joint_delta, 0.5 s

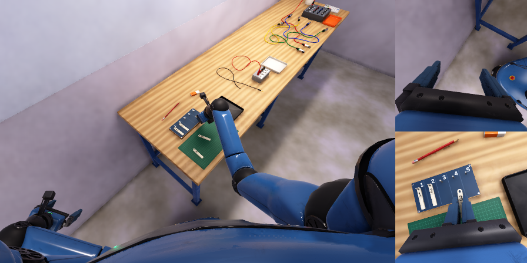R joints -3 20 81 14 -73 152, 656 -135 59, 45 26 -85, 50 -86 0, 11. L joints 63 -12 122 23 -92 90, 308 472 74, 48 7 -88, -44 -84 -31, 94. Torso joints 715. Base. Head -11 57. Camera 99 -13 806, 53 -10 -84, -19 -98 0

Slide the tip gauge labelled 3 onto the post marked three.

R447544421515529472489 B500500500
